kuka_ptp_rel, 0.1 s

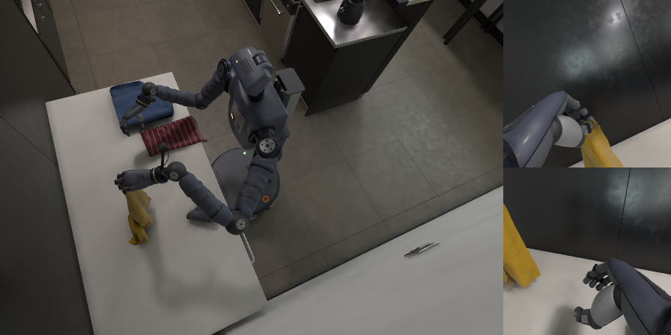R joints 20 15 6 110 50 -75 15, 578 -181 943, 18 64 -75, 97 3 26, 45, tips 15 17 124, 21 76 125, 4 77 125, -12 77 121, -28 80 109. L joints 72 46 -50 110 36 -63 59, 650 155 1159, 55 -30 -78, -82 -1 -58, 0, tips 16 -50 120, 22 -59 126, 5 -57 125, -13 -52 122, -28 -54 109. Torso joints 659. Base. Camera 482 687 2252, -26 -34 -90, -91 39 11

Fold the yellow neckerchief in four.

R: PTP_REL {A1 -0.06, A2 -0.01, A3 0.71, A4 -0.30, A5 1.59, A6 -0.12, A7 -0.25}
R: GRIP(43.5)
R: SET_little({little_x -0.1, little_y -1.9, little_z 0.0})
L: PTP_REL {A1 1.26, A2 -0.62, A3 0.30, A4 1.14, A5 0.05, A6 -1.28, A7 0.94}
L: GRIP(0.3)
SET_torso({t1 -1.0})
